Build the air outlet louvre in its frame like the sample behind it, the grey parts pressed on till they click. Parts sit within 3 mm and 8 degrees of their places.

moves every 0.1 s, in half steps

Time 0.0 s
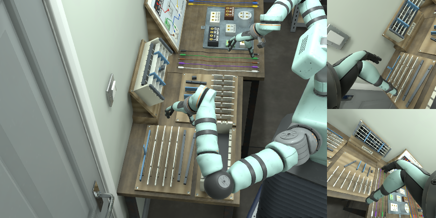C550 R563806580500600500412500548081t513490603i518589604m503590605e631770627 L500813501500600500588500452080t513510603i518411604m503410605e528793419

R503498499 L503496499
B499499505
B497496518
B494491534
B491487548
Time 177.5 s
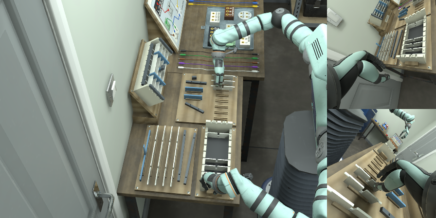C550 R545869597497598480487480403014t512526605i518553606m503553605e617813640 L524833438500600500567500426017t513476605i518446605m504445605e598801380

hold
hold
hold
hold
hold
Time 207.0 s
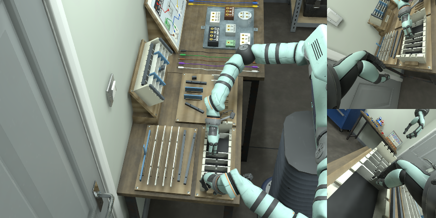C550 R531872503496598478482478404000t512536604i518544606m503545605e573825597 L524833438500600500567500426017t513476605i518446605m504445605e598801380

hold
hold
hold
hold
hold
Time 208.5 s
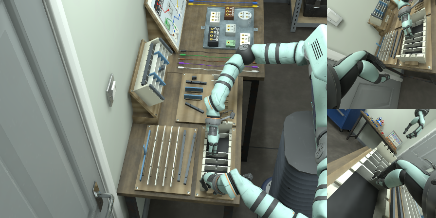C550 R531872503496598478482478404000t512536604i518544606m503545605e573825597 L524833438500600500567500426017t513476605i518446605m504445605e598801380

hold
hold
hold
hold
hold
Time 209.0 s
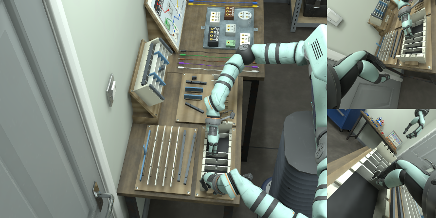C550 R531872503496598478482478404000t512536604i518544606m503545605e573825597 L524833438500600500567500426017t513476605i518446605m504445605e598801380

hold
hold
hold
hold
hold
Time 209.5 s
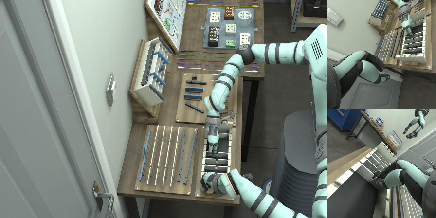C550 R531872503496598478482478404000t512536604i518544606m503545605e573825597 L524833438500600500567500426017t513476605i518446605m504445605e598801380

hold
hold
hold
Rt503523489i498482491m501490494
Rt500502499i500498499m500499499
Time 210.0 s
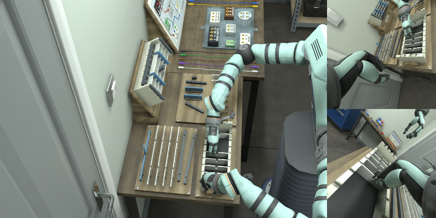C550 R531872503496598478482478404000t512536604i518544606m502545605e573825597 L524833438500600500567500426017t513476605i518446605m504445605e598801380

Rt500499500i500501500m500501500
Rt501499500i501502500m501502500
Rt501499500i500502500m500502500
Rt500498500i500502500m500502500
Rt500492500i500507499m500507500
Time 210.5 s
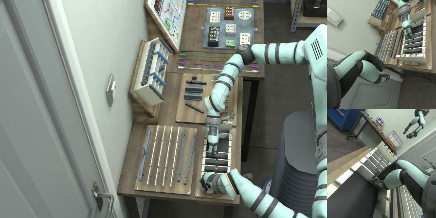C550 R531872503496598478482478404003t512533604i518547606m502548605e573825597 L524833438500600500567500426017t513476605i518446605m504445605e598801380

Rm501506500
Rt501495500i500505500m501503500
Ri499502500
R502492501
R502484501
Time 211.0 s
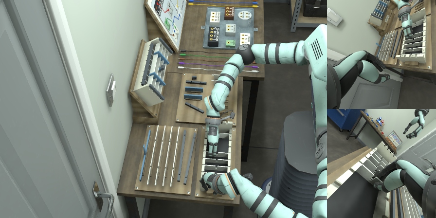C550 R531872503496598478482478404014t513526604i518553606m503553605e573825597 L524833438500600500567500426017t513476605i518446605m504445605e598801380

R504472502
R504456502
R504440509e494460511
R507422526
R509426552
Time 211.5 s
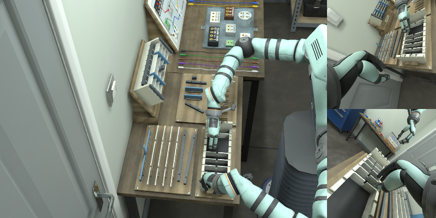C550 R531861505496598478482478404014t513526604i517553605m503553605e572816601 L524833437500600500567500426017t513476605i518446605m504445605e599801380

R512456581500498500500
R517480599
R517492606501498498500
R517498606
R517500606503498499500
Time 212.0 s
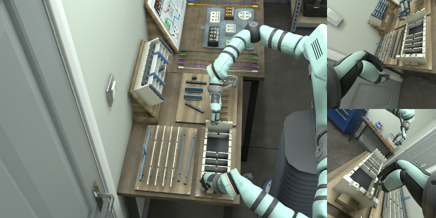C550 R535852531496598478483478404014t513526604i517553605m503553605e585813620 L524833438500600500567500426017t513476605i518446605m504445605e599801380

R516500605e556494554
R516500605500498500500e557490550
R517500606500498500500
R517500606501498498500
R516498608501498498500
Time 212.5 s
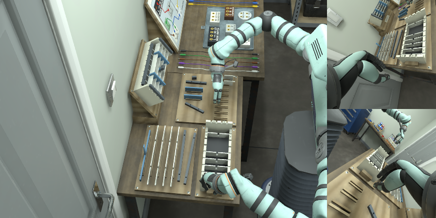C550 R539852557496598479484479404014t513526604i517553605m503553605e602810634 L524833438500600500567500426017t513476605i518446605m504445605e599801380

R515498607503498499500
R516500605
R517500606
R517502606500498500500e537482515
R516504605
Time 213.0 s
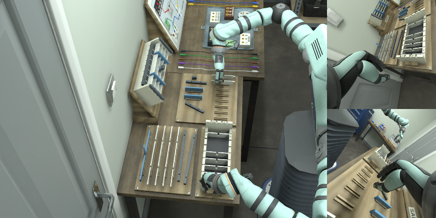C550 R544852589496598479486479403014t513526604i517553605m503553605e616806640 L524833438500600500567500426017t513476605i518446605m504445605e598801380

R514522595503498499500
R512556574e508536502
R507572547e504558497
R503566520e497554494
R503544504e495534493
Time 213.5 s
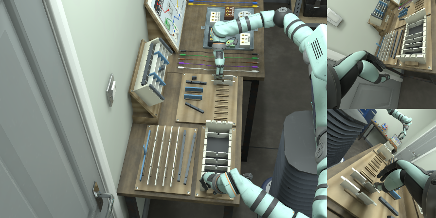C550 R546866606497598480486480403014t513526604i517553605m503553605e619814641 L524833438500600500567500426017t513476605i518446605m504445605e598801380

R503518499
hold
R503498499
R503498499
hold
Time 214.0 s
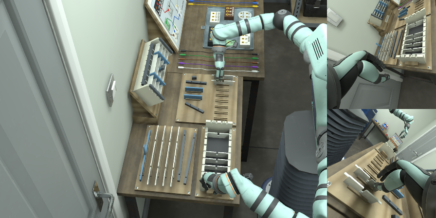C550 R546869606497598480486480403014t513526604i517553605m503553605e619816640 L524833438500600500567500426017t513476605i518446605m504445605e598801380

hold
hold
hold
hold
hold
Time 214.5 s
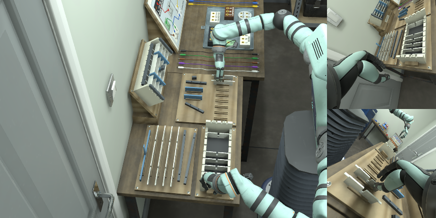C550 R547869606497598480486480403014t513526604i517553605m503553605e619816640 L524833438500600500567500426017t513476605i518446605m504445605e598801380

hold
hold
hold
hold
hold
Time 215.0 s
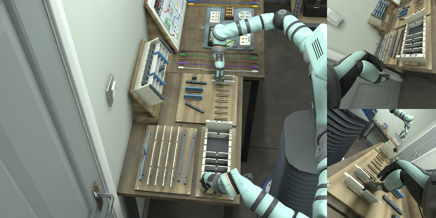C550 R546869606497598480486480403014t513526604i517553605m503553605e619816640 L524833438500600500567500426017t513476605i518446605m504445605e598801380

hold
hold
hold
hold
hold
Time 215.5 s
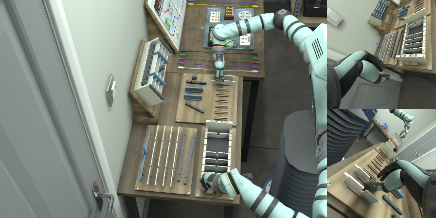C550 R546869606497598480486480403014t513526604i517553605m503553605e619816640 L524833438500600500567500426017t513476605i518446605m504445605e598801380

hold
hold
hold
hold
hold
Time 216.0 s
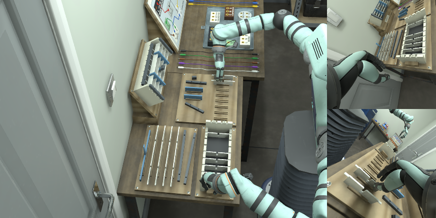C550 R546869606497598480486480403014t513526604i517553605m503553605e619816640 L524833438500600500567500426017t513476605i518446605m504445605e598801380

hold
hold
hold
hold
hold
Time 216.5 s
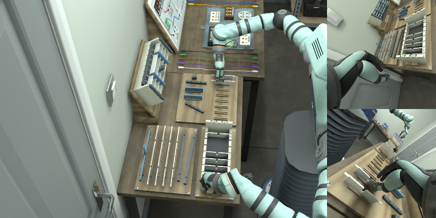C550 R546869606497598480486480403014t513526604i517553605m503553605e619816640 L524833438500600500567500426017t513476605i518446605m504445605e598801380

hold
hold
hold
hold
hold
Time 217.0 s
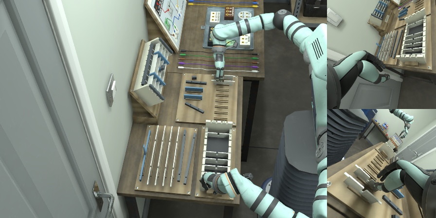C550 R546869606497598480486480403014t513526604i517553605m503553605e619816640 L524833438500600500567500426017t513476605i518446605m504445605e598801380

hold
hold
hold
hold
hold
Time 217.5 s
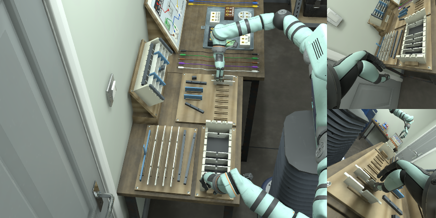C550 R546869606497598480486480403014t513526604i517553605m503553605e619816640 L524833438500600500567500426017t513476605i518446605m504445605e598801380

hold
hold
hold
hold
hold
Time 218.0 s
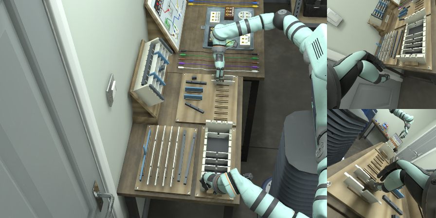C550 R546869606497598480486480403014t513526604i517553605m503553605e619816640 L524833438500600500567500426017t513476605i518446605m504445605e598801380

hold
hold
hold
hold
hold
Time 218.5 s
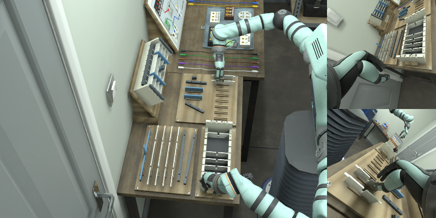C550 R546869606497598480486480403014t513526604i517553605m503553605e619816640 L524833438500600500567500426017t513476605i518446605m504445605e598801380

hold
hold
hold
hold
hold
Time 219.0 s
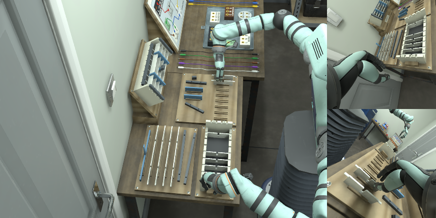C550 R546869606497598480486480403014t513526604i517553605m503553605e619816640 L524833438500600500567500426017t513476605i518446605m504445605e598801380

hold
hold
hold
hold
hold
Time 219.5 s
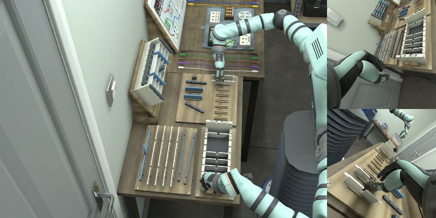C550 R546869606497598480486480403014t513526604i517553605m503553605e619816640 L524833438500600500567500426017t513476605i518446605m504445605e598801380

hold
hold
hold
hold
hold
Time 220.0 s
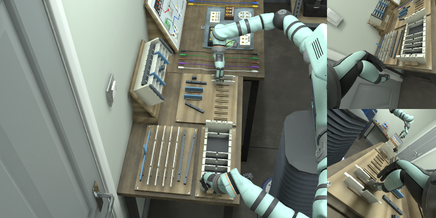C550 R546869606497598480486480403014t513526604i517553605m503553605e619816640 L524833438500600500567500426017t513476605i518446605m504445605e598801380

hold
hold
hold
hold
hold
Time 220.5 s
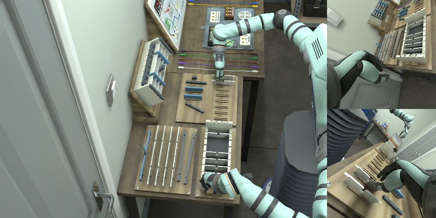C550 R546869606497598480486480403014t513526604i517553605m503553605e619816640 L524833438500600500567500426017t513476605i518446605m504445605e598801380

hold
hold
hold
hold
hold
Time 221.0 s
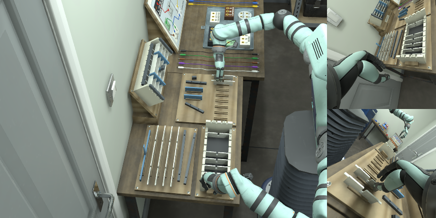C550 R546869606497598480486480403014t513526604i517553605m503553605e619816640 L524833438500600500567500426017t513476605i518446605m504445605e598801380

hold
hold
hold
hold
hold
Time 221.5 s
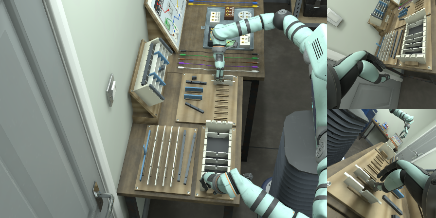C550 R546869606497598480486480403014t513526604i517553605m503553605e619816640 L524833438500600500567500426017t513476605i518446605m504445605e598801380

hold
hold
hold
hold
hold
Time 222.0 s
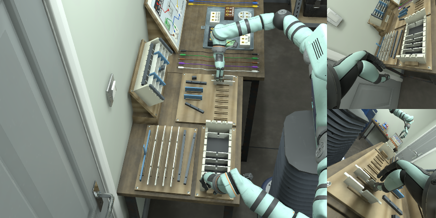C550 R546869606497598480486480403014t513526604i517553605m503553605e619816640 L524833438500600500567500426017t513476605i518446605m504445605e598801380

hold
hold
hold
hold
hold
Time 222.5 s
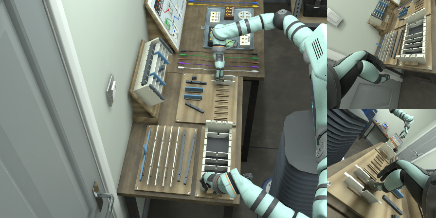C550 R546869606497598480486480403014t513526604i517553605m503553605e619816640 L524833438500600500567500426017t513476605i518446605m504445605e598801380

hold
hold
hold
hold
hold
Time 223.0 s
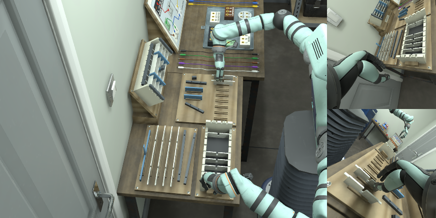C550 R546869606497598480486480403014t513526604i517553605m503553605e619816640 L524833438500600500567500426017t513476605i518446605m504445605e598801380

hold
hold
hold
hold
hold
